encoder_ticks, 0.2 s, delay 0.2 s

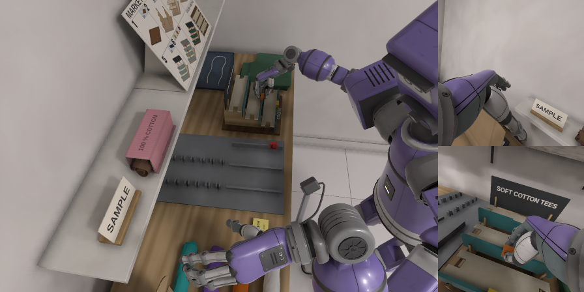R joints -9 50 51 75 87 -67 -26, 298 -613 118, 13 32 -94, 96 -27 5, 11, tips 15 32 124, 24 58 126, 6 58 126, -11 43 56. L joints 74 34 -13 126 24 -96 82, 551 206 518, 70 -46 -55, -68 -66 -31, 96, tips 15 12 123, 21 -106 124, 4 -106 125, -13 -107 122. Torso joints 486. Base. Camera 525 405 1026, -1 -63 -77, -100 7 -5
1941,2614,2631,2907,3042,1280,1747,11,15,32,124,24,58,126,6,58,126,-11,43,56,2885,2436,1904,3482,2325,957,2982,96,15,12,123,21,-106,124,4,-106,125,-13,-107,122,486,0,0,2048

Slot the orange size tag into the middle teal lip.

1929,2620,2649,2925,3042,1268,1766,29,15,23,124,24,70,126,6,70,126,-11,42,60,2885,2436,1904,3482,2325,957,2981,96,15,12,123,21,-106,124,4,-106,125,-13,-107,122,486,0,0,2048
